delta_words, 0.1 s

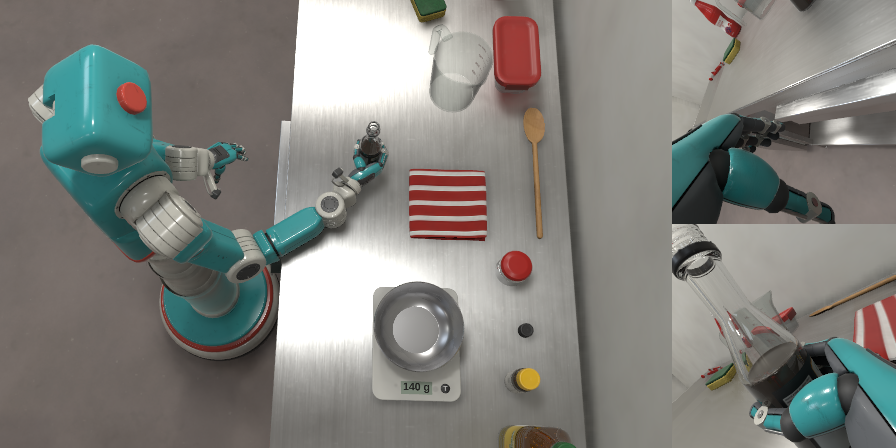R 60 1185 543, 1 1 100, 100 0 -1, 28, tips 10 10 81, 14 48 82, 3 47 83, -9 49 80, -18 54 72. L -231 1215 500, 0 100 0, -73 0 -68, 63, tips 10 8 81, 14 -69 82, 3 -70 83, -8 -70 80, -19 -69 68. Camera 2162, -1 95 30, 100 1 0

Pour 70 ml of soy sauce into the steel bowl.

R up 25 near 15 tipnear 1 cw 1 close 15t500521495i500489498m500492497r500496500l500499500 L right 0 tipaway 0
